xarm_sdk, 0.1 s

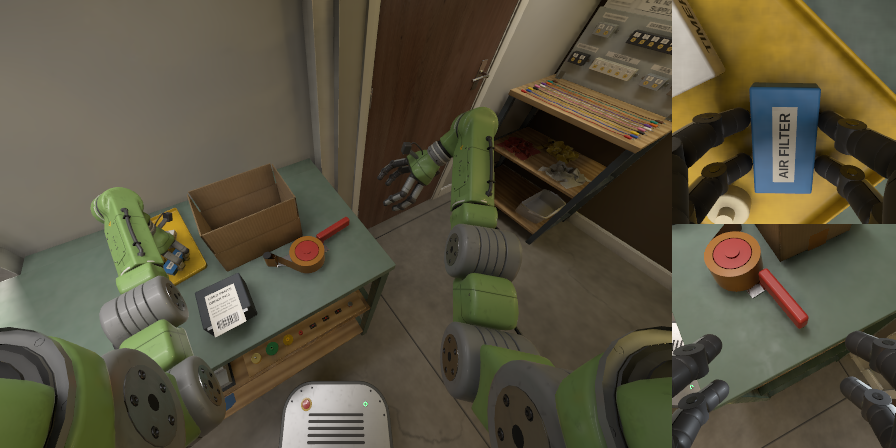R 617 -152 1061, -3 64 -77, 100 5 0, 85, tips 19 -50 147, 18 50 146, -18 50 146, -18 -50 146. L 494 510 880, 0 0 -100, -21 -98 0, 46, tips 18 30 147, 18 -31 147, -18 -31 147, -18 31 147. Base. Head 0 52. Camera 110 1 1562, 61 0 -79, 0 -100 0
right.set_servo_cartesian([617.0, -151.7, 1060.7, 179.8, -40.0, 93.1])
right.set_gripper_position(571)
right.move_thumb(18.6, -50.2, 146.6)
right.move_index(18.4, 50.4, 146.4)
right.move_middle(-18.4, 49.9, 146.4)
right.move_ring(-18.4, -50.1, 146.4)
left.set_servo_cartesian([493.6, 510.0, 880.5, 179.9, 0.1, -12.3])
left.set_gripper_position(307)
left.move_thumb(18.1, 30.3, 146.7)
left.move_index(18.4, -31.3, 146.8)
left.move_middle(-18.4, -31.1, 146.6)
left.move_ring(-18.4, 31.0, 146.7)
base.move(0.0, 0.0, 0.0)
head.move(-0.1, 52.0)

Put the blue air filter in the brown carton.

right.set_servo_cartesian([617.0, -151.8, 1060.7, 179.7, -40.1, 93.1])
right.set_gripper_position(574)
right.move_thumb(18.4, -49.8, 146.5)
right.move_index(18.4, 50.8, 146.4)
right.move_middle(-18.4, 50.3, 146.3)
right.move_ring(-18.4, -50.5, 146.4)
left.set_servo_cartesian([493.7, 510.1, 880.6, 179.9, 0.0, -12.3])
left.set_gripper_position(180)
left.move_thumb(18.1, 23.0, 145.5)
left.move_index(18.4, -22.0, 145.1)
left.move_middle(-18.4, -21.5, 144.8)
left.move_ring(-18.4, 21.8, 144.9)
head.move(-0.2, 52.0)
